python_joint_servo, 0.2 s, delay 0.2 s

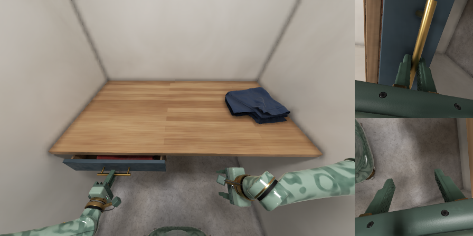R joints 81 59 -123 141 37 -69 31, 316 -181 785, 34 25 -91, 94 0 34, 70. L joints 15 60 -80 106 88 77 -163, 375 314 719, 96 0 -27, -27 0 -96, 12. Torso joints 288. Base. Head 0 46. Camera 167 0 1324, 70 0 -72, 0 -100 0
right.servo_j([1.406, 1.030, -2.152, 2.464, 0.654, -1.203, 0.547])
right.gripper.move(0.070)
left.servo_j([0.266, 1.051, -1.393, 1.847, 1.532, 1.350, -2.842])
left.gripper.move(0.012)
torso.move(0.288)
base.move(0.000, 0.000, 0.000)
head.move(0.000, 0.799)

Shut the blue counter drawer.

left.servo_j([0.289, 1.042, -1.382, 1.829, 1.558, 1.323, -2.836])
left.gripper.move(0.008)
